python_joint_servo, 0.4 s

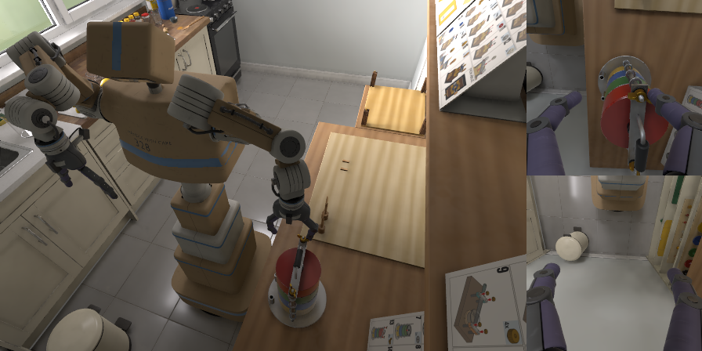R joints 153 -14 -124 71 -64 73 83, 343 -29 393, 0 0 -100, 0 100 0, 126, tips 0 -74 146, 0 74 147. L joints 139 -5 105 124 52 34 60, 239 487 244, -1 0 -100, -8 100 0, 80, tips 0 49 146, 0 -48 147. Torso joints 576. Base. Camera 653 598 957, -62 -27 -74, -32 94 -7
right.servo_j([2.674, -0.240, -2.158, 1.247, -1.113, 1.271, 1.456])
right.gripper.move(0.126)
right.move_thumb(0.000, -0.074, 0.146)
right.move_index(0.000, 0.074, 0.147)
left.servo_j([2.426, -0.085, 1.827, 2.171, 0.908, 0.595, 1.044])
left.gripper.move(0.080)
left.move_thumb(0.000, 0.049, 0.146)
left.move_index(0.000, -0.048, 0.147)
torso.move(0.576)
base.move(0.000, 0.000, 0.000)

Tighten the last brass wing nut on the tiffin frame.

right.servo_j([2.674, -0.239, -2.159, 1.248, -1.112, 1.271, 1.455])
left.servo_j([2.423, -0.084, 1.829, 2.162, 0.912, 0.598, 1.055])
left.gripper.move(0.083)
left.move_thumb(0.000, 0.052, 0.145)
